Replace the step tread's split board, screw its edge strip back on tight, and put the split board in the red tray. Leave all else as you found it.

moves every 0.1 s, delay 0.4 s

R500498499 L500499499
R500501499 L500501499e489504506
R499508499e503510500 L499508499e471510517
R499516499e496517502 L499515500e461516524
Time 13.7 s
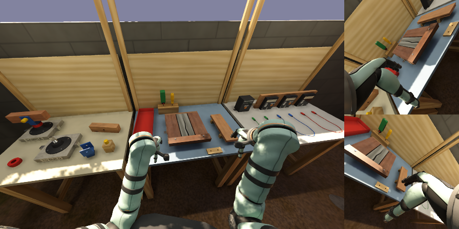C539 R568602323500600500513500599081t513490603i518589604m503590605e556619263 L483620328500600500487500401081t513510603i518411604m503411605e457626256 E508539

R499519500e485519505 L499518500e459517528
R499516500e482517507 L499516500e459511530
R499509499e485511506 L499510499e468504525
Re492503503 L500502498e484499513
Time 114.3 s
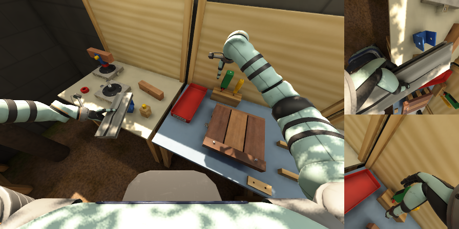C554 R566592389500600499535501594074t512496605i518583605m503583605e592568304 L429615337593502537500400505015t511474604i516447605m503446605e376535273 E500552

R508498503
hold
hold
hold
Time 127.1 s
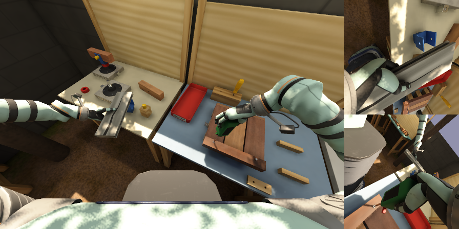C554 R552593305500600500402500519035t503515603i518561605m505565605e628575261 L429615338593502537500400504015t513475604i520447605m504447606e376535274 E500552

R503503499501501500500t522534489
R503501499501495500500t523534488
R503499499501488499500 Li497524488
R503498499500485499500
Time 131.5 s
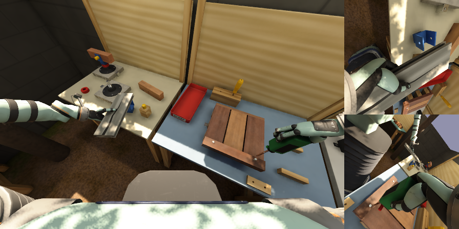C554 R594587288501600500406501535036t512515604i517563605m503564605e631571218 L429615338593502537501400504015t513475604i517447605m504447605e375535275 E500552

R500498498
hold
hold
R500501493
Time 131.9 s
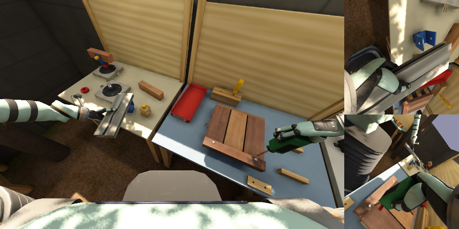C554 R594587288501600500406501535036t512515604i517563605m503564605e631571217 L429615337593502537500400505015t513475604i517447605m504447605e375535274 E500552

R501504489
R501505491
R500506496
R499508499
R499508500
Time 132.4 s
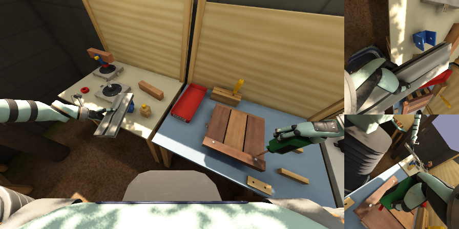C554 R594588287501600500406501535036t512515604i517563605m503564605e630572216 L429615337593502537500400505015t513475604i517447605m504447605e375535274 E500552

R500505499
hold
hold
hold
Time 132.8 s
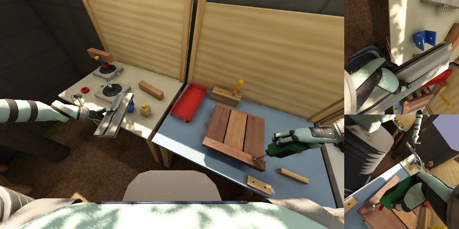C554 R594591285501600500406501535036t512515604i517563605m503564605e629575214 L429615338593502537500400504015t512475604i517447605m504447605e375535275 E500552

hold
hold
hold
hold
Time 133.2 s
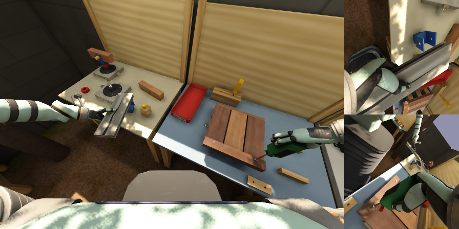C554 R594592285501600500406501535036t510514604i517562605m503564605e629575214 L429616338593502537500400504015t512475604i517447605m504447605e376535275 E500552

Rt506532490i500479494
hold
hold
hold
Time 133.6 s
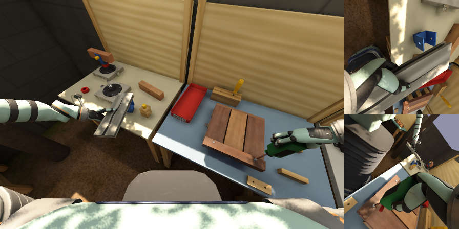C554 R594592285501600500406501535036t510514604i517562605m503564605e629575214 L429615338593502537500400504015t512475604i517447605m504447605e376535275 E500552

R502504499
hold
hold
hold
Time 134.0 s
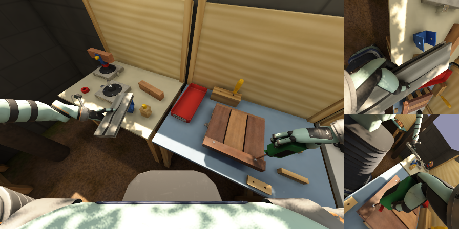C554 R594592285501600500406501535036t511514604i519562605m503563605e629575214 L429615338593502537500400504015t512475604i517447605m504447605e376535275 E500552

hold
Rt506533490i498479494
hold
R501504498
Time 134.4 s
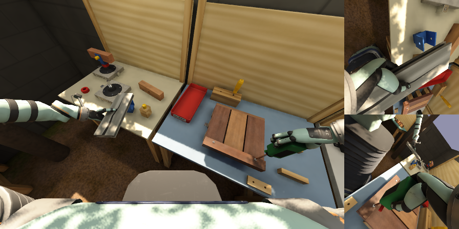C554 R594592285501600500406501535036t511514604i519562605m503563605e629575214 L429615338593502537500400504015t512475604i517447605m504447605e376535275 E500552

hold
hold
hold
hold
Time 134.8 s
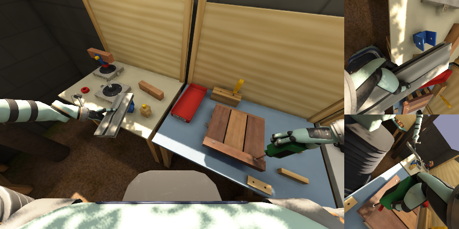C554 R594592285501600500406501535036t513514604i518562605m503563605e629575214 L429615338593502537500400504015t512475604i517447605m504447605e376535275 E500552

R501503499
hold
Rt502533489
R502503499
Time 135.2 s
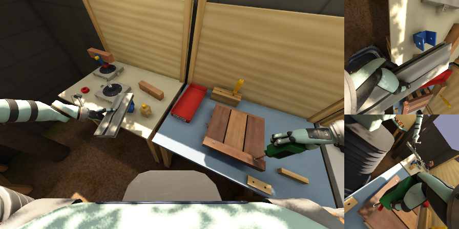C554 R594593285501600500406501535036t514514604i517562605m503563604e629575214 L429615338593502537500400504015t512475604i517447605m504447605e376535275 E500552

Lt504472487i499523489m500509496
R501503499
R501503499
hold
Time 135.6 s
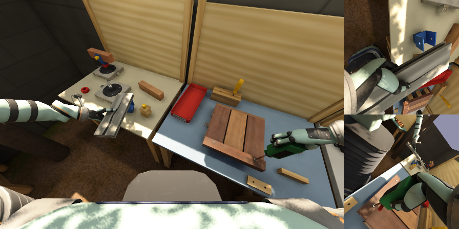C554 R594593285501600500406501535036t514514604i517562605m503563605e629575214 L429615338593502537500400504015t512475604i517447605m504447605e376535275 E500552

R502503499
hold
R501503499
hold
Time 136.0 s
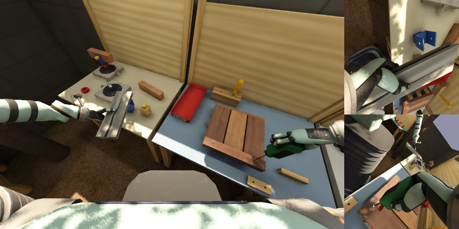C554 R594593285501600500406501535036t513514604i517562605m503563605e629576214 L429615338593502537500400504015t511474604i520448605m503446606e376535275 E500552

Rt512532490m500486497 Lt507472488m501512496
Rt515532490m499485496
R502503499t518531491
Rt519532490
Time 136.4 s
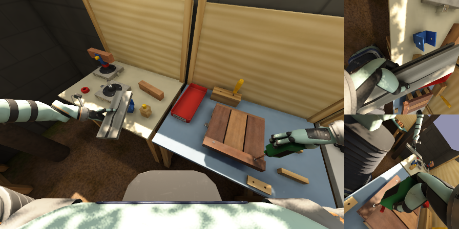C554 R594593285501600500406501534036t506515604i518562605m504565605e629576214 L429615338593502537500400504015t511474604i520448605m503446606e376535275 E500552

R502503499500501499500
R503500499500494499500t521532490
R503498498501487500500 Lt507472487i496523489
R502498498501484500500t520533489
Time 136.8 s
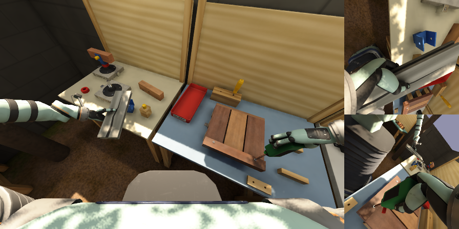C554 R594593285500600499406501533035t502516603i519561605m505566605e629575214 L429615338593502537500400504015t512474604i520448605m505446606e376535275 E500552

R502497497500484500500
R502497497500486500500
R501497497500488500500t512534488m499488496
R500497497500489500500
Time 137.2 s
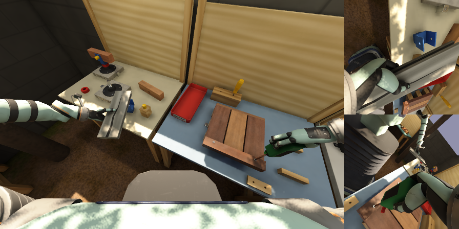C554 R594593285501600499402501521036t507515604i518561605m504565605e630573216 L429615338593502537500400505015t512474604i520448605m505446606e376535274 E500552

R500497498500489500500t507534488m500490497
R500497498500489500500
R500496498501490499500t503533489i500478493m501492498e502497508 Lt507472487m499511495
R500496498501490499500
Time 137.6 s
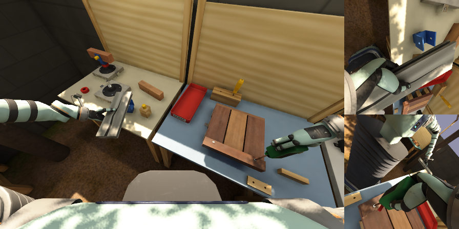C554 R594593284501600499400501498036t516514605i518562605m503562605e632569220 L429615337593502537500400505015t513475604i519447605m505447606e375535274 E500552

R500496498500489500500t499533489
R500497498499489500500t497533489e504485509
R501497499500490500500e505478506
Rt497533489 Lt503471487m501508496
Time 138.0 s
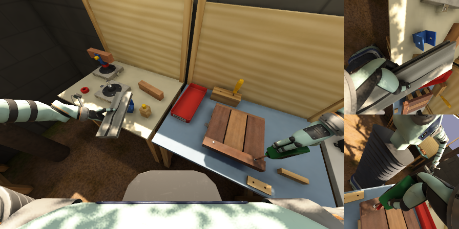C554 R595593284501600500402501480035t521514604i517563605m503561605e633567224 L429615337593502537501400505015t513475604i519447605m504447606e375535274 E500552

hold
Rt497532489m501491497
hold
R499496500e501493502
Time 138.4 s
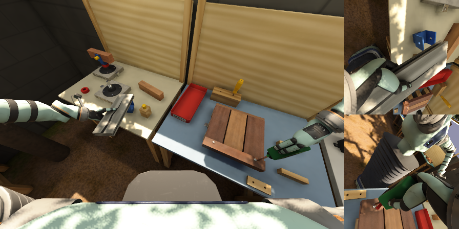C554 R595592284501600500407501465035t520514604i517563605m503561605e635561227 L429615337593502537500400504015t516475604i519447605m503449605e375535274 E500552

R499489505500503500500e503476503
R497483515500508500500e504462509
R494488532500516500500e502465521
R491496545500523500500t500532489
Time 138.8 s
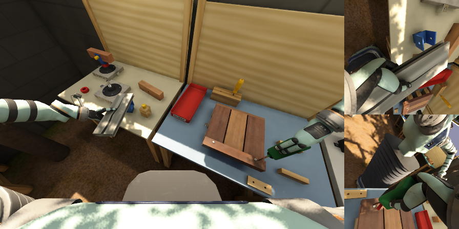C554 R595592284501600500407501464036t517514604i518563605m503562605e635560227 L429615337593502537500400505015t515475604i519447605m504448605e375535274 E500552

R490499550500525500500
R491498551501526500500e498488530
R492498551502527500500e498507531
R491498551502526500500 Lt502472487
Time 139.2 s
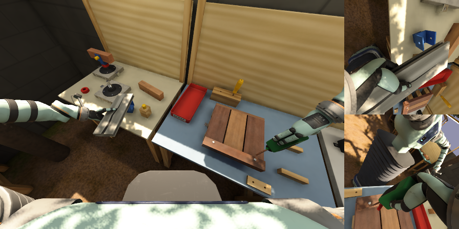C554 R593588292501600499403501476036t515514604i518563605m504563605e636547232 L429615338593502537500400504015t515475604i519447605m504448605e375535274 E500552

R490498551502526500500
R490498551501526500500
R489499551501526500500
R489499552502526500500
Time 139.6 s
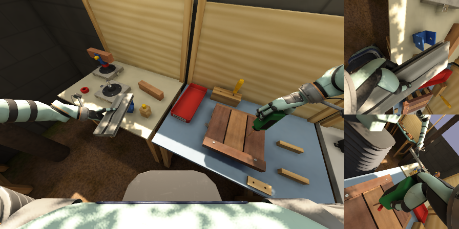C554 R590588314501600498401501514036t514514604i518563605m504563605e635543245 L429615337593502537500400505015t515475604i519447605m504448605e375535274 E500552

R489498551502526500500
R489498550501526500500
R489498551501526500500
R490498551502526500500
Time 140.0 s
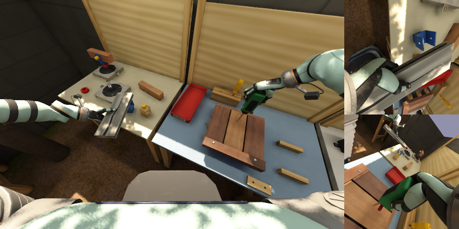C554 R586589337501600498414502551036t513514604i518563605m504563605e632552261 L429615337593502537501400505015t513475604i519447605m504447605e375535274 E500552

R490498551502526500500
R492498550501526500500
R497499546501527499500
R502500542502528499500
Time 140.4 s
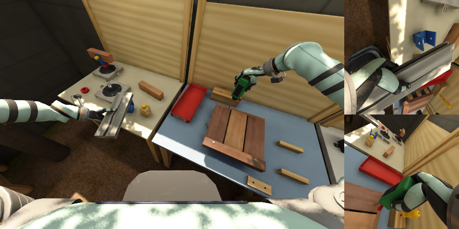C554 R582590360500600498439502580036t513514604i518563605m504563605e625556276 L429615337593502537501400505015t513475604i519447605m504447605e375535274 E500552

R507501537502529499500
R511502533501529500500
R514503533501529500500
R513503529501527499500
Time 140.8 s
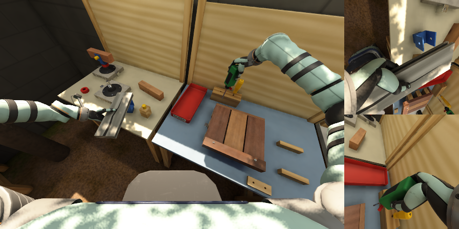C554 R579591381499600498475502597036t513514604i518563605m504563605e613557292 L429615337593502537500400505015t513475604i519447605m504447605e375535273 E500552

R507500516501516499500
R501497504
Lt506472487m500510496
hold
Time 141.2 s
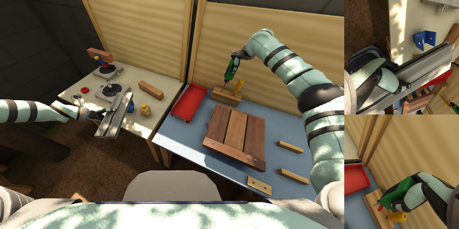C554 R584593398498600498518502598036t513514604i518563605m504563605e599555303 L429615337593502537500400505015t513475604i519447605m504447605e375535273 E500552

hold
R500499498
R500503499
R500506500
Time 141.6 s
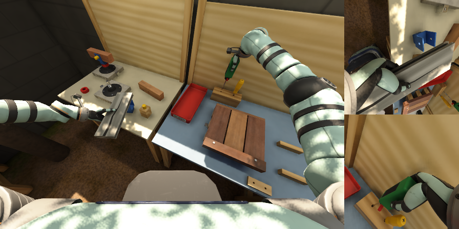C554 R586594402499600499532501595036t513514604i518563605m504563605e592554306 L429616337593502537500400505015t513475604i519447605m504447605e376535273 E500552

R500508499
R500509498
R501507497
R501504497
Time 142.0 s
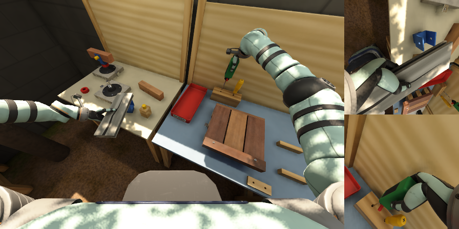C554 R586595403499600499531501595036t513514604i518563605m504563605e592554307 L429615337593502537500400505015t514475604i519447605m504447605e375535273 E500552

R500501498
R500499498
hold
hold
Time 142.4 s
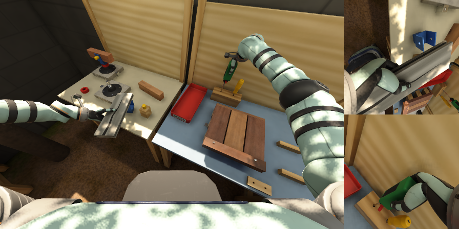C554 R586599403499600499531501595036t513514604i518563605m504563605e591556307 L429615337593502537500400505015t514475604i519447605m504447605e375535273 E500552

hold
hold
R501496497
hold
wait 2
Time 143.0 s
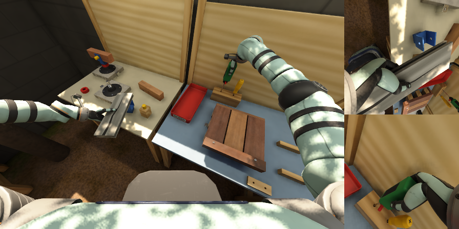C554 R586600403499600499531501595036t513514604i518563605m504563605e591557307 L429615337593502537500400505015t514475604i519447605m504447605e375535273 E500552

R500505498 Lt503472487
R500513498
R500517497
R501518497
R501518498
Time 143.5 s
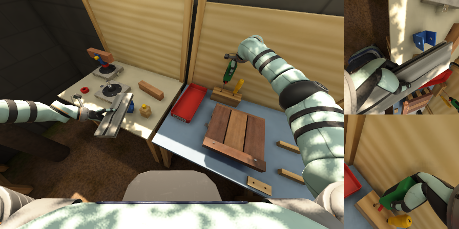C554 R586600403499600499532501595036t513514604i518563605m504563605e591557307 L429615337593502537500400505015t514475604i519447605m504447605e375535273 E500552

R500515498t502532490m500488496
R500508497
hold
hold
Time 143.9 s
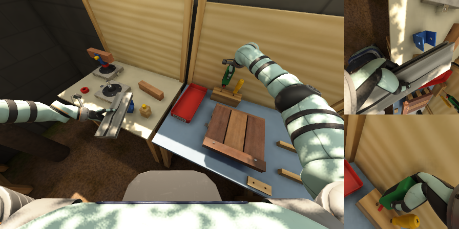C554 R586608403499600499532501595036t513514604i518563605m504563605e590561307 L429615337593502537500400505015t513475604i519447605m504447606e375535273 E500552

hold
R501498498t501517497i499489498m500494499
Rt501500500i500500501m500500501
Rt500499500i500501500m500501500
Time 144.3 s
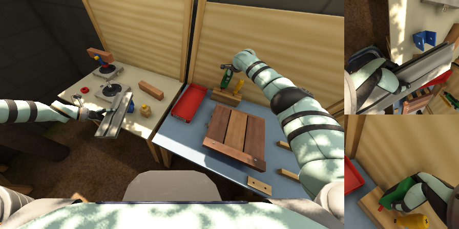C554 R586613403499600499531501595036t512514604i518562605m503563605e589563307 L429615337593502537500400505015t513475604i519447605m504447606e375535273 E500552

Rt500499500i500501500m500502500
Rt500499499i500502499m500502499
Rt500498500i500503500m500503500 Lt506472487
Rt500493500i500508500m500508500
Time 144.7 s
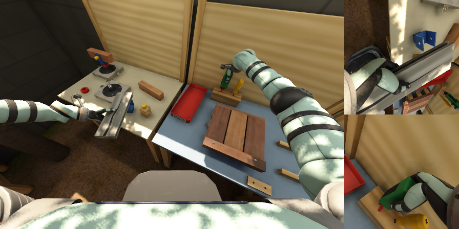C554 R586613403499600499531501595039t513512605i518564606m503564606e588563307 L429615337593502537500400505015t513475604i519447605m504447606e375535273 E500552

Rt500489500i500512500m500513500
Rt500488500i500514500m500514500
Rt500492500i500509500m500508500
hold
hold
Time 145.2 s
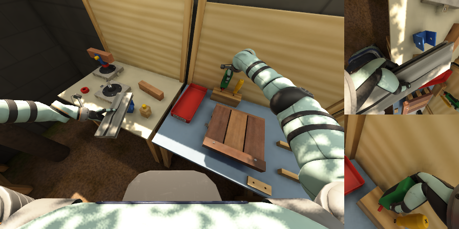C554 R586613403499600499531501595047t512509604i518568606m503569605e588563307 L429615337593502537500400504015t514475604i519447605m504447606e376535273 E500552

hold
hold
hold
hold
R500487498
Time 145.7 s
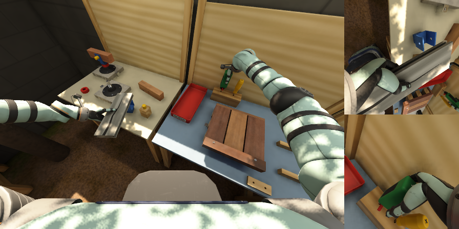C554 R586613403499600499531501595071t512497605i518581606m503581606e588563307 L429615337593502537500400505015t514475604i519447605m504447606e376535273 E500552

R500467498
R500453496
R500450494
R497459484
R491475468e532494483
R489488456
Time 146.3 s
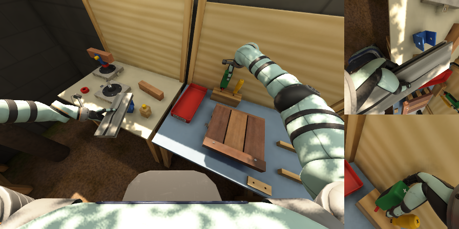C554 R586604403499600499531501595071t512497605i518581606m503581606e590560307 L429615337593502537500400505015t514475604i519447605m504447606e376535273 E500552

R488494451
R487495451
R486496452
R489498462
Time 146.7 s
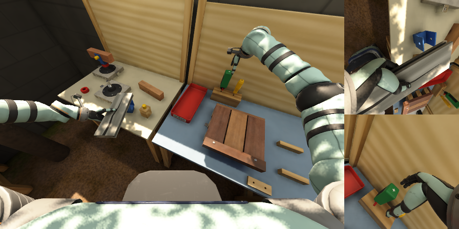C554 R583590394500600500532500595071t512497605i518581606m503581606e600555303 L429615337593502537500400505015t514475604i519447605m504447606e376535273 E500552

R495499481
Lt503472487
hold
hold
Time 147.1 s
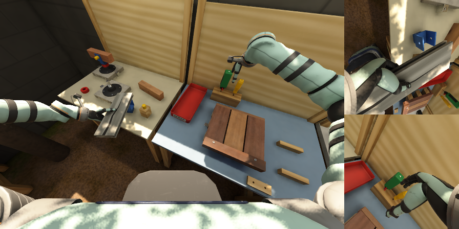C554 R577588374500600501532500595071t512497605i518581606m503581606e613554292 L429615337593502537500400504015t514475604i519447605m504447606e375535274 E500552

hold
B500500499
B501497492
B501491478
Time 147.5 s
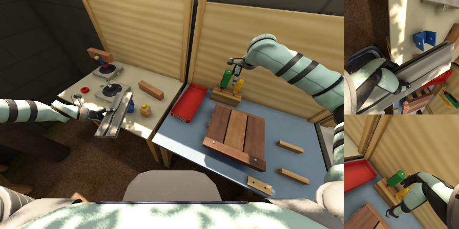C554 R577588371499600499532501595071t512497605i518581606m503581606e615553290 L429615337593502537500400505015t513475604i519447605m504447606e376535273 E500552

B502486463
B503481450
B503477439
B503474432
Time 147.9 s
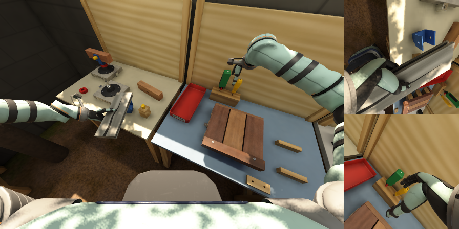C554 R577588371499600499532501595071t512497605i518581606m503581606e616553291 L429615337593502537500400504015t513475604i519447605m504447606e376535273 E500552

B504473430
B504474432
B503476437
B502479445
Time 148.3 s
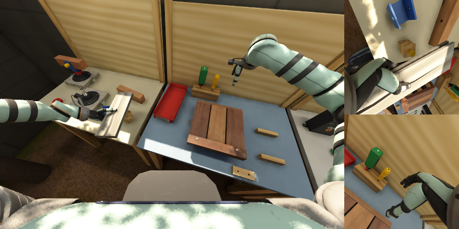C554 R577589371499600499532501595071t512497605i518581606m503581606e613553292 L429615337593502537500400505015t513475604i519447605m504447606e374535270 E500552

Lt505472487 B502483456
B502489471
B501495487
hold
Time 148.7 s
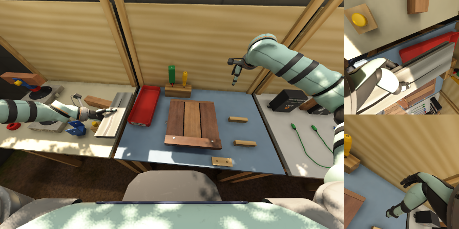C554 R577588371499600499531501595071t512497605i518581606m503581606e612553291 L429615337593502537501400505015t513475604i519447605m504447606e373535270 E500552

hold
hold
hold
hold
